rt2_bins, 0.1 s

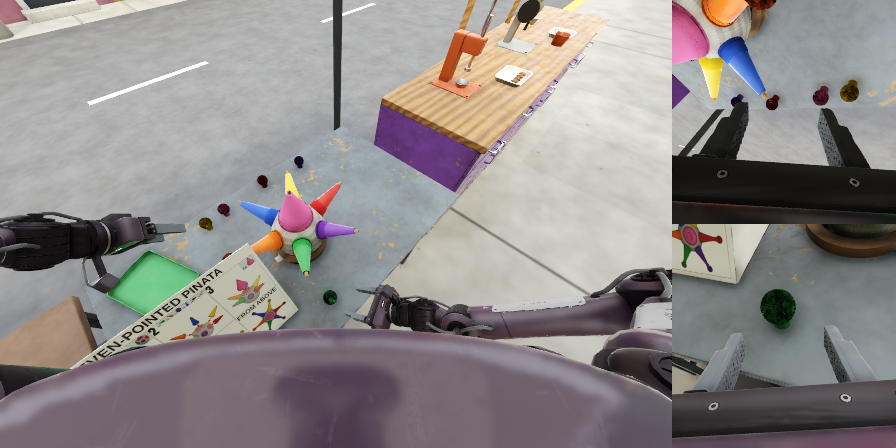R 287 -55 870, 32 74 -59, 90 -43 -5, 70. L 396 405 1087, 55 -26 -80, -14 91 -39, 62. Base. Head 0 57. Camera 123 2 1557, 54 0 -84, 0 -100 0

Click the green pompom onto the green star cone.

0 127 133 125 128 126 131 93 128 128 128 128 128 128 111 128 128 128 128 128
